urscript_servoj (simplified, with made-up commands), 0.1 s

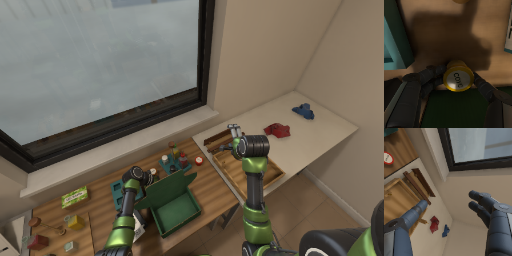R joints 3 2 131 2 -107 -2, 582 -240 379, 91 0 -42, 42 0 91, 79, tips 0 -49 146, 12 47 147, -12 47 147. L joints 1 6 77 41 -80 98, 487 156 32, -9 -3 -100, 25 -97 0, 43, tips 0 50 145, 12 -10 144, -12 -10 144. Torso joints 816. Base. Camera 113 -8 971, 67 -7 -74, -10 -99 0
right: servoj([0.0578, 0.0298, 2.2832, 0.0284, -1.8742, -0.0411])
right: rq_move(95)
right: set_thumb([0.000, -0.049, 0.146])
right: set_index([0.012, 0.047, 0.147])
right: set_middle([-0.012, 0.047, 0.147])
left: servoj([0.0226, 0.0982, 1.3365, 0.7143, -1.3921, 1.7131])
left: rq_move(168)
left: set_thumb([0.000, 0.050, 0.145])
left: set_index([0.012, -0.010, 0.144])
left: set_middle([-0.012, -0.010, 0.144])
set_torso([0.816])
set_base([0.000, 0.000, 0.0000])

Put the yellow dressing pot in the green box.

right: set_index([0.012, 0.048, 0.147])
right: set_middle([-0.012, 0.048, 0.147])
left: rq_move(198)
left: set_thumb([0.000, 0.040, 0.145])
left: set_index([0.012, -0.006, 0.142])
left: set_middle([-0.012, -0.005, 0.142])
